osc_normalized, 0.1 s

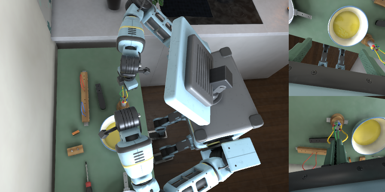R 369 -172 1097, 1 0 -100, -25 97 0, 2. L 428 57 1141, 0 0 -100, 0 -100 0, 110. Base. Camera 503 243 1987, -22 -36 -91, -96 22 14

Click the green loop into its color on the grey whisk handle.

[-0.001, 0.001, -0.014, 0.000, 0.000, 0.000, 1.00, 0.000, 0.000, 0.000, 0.000, 0.000, 0.000, -1.00, 0.000, 0.000, 0.000]
